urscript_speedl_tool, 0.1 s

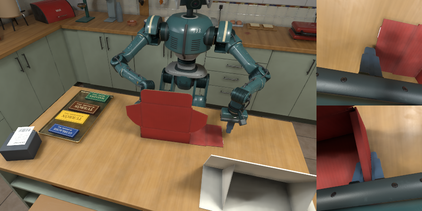R -72 754 766, -9 91 -42, -98 -2 17, 9. L 346 718 698, -1 100 0, -98 -1 17, 0. Base. Camera 778, 0 63 78, 100 0 0

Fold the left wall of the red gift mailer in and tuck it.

speedl(in_tool([0.000, 0.000, 0.000, 0.00, 0.00, 0.00]), a=5) # right
rq_move(254) # right
speedl(in_tool([0.000, -0.002, 0.120, 0.00, 0.00, 0.00]), a=5) # left
rq_move(255) # left
set_base([0.000, 0.000, 0.00])
